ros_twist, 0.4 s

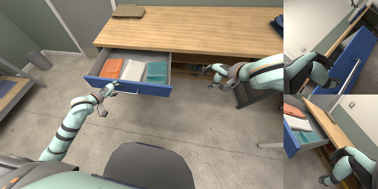R 516 -203 878, 8 3 -100, 95 29 9, 53, tips 13 6 104, 18 72 105, 3 72 105. L 453 228 779, 48 -17 -86, -80 31 -51, 37, tips 12 -15 104, 18 -64 106, 3 -64 105. Base. Head 12 46. Camera 204 16 1232, 47 14 -87, 19 -98 -5

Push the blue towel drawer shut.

right_twist: {linear: {x: 0.000, y: 0.000, z: 0.000}, angular: {x: 0.00, y: 0.00, z: 0.00}}
right_gripper: {position: 0.053}
right_thumb: {thumb_x: 0.000, thumb_y: 0.000, thumb_z: 0.000}
right_index: {index_x: 0.000, index_y: 0.000, index_z: 0.000}
right_middle: {middle_x: 0.000, middle_y: 0.000, middle_z: 0.000}
left_twist: {linear: {x: 0.005, y: -0.023, z: -0.045}, angular: {x: -0.04, y: -0.14, z: 0.47}}
left_gripper: {position: 0.042}
left_thumb: {thumb_x: 0.000, thumb_y: 0.004, thumb_z: 0.000}
left_index: {index_x: 0.000, index_y: -0.005, index_z: 0.000}
left_middle: {middle_x: 0.000, middle_y: -0.003, middle_z: 0.000}
cmd_vel: {linear: {x: 0.000, y: 0.000}, angular: {z: 0.000}}
head: {pan: 0.00, tilt: 0.00}
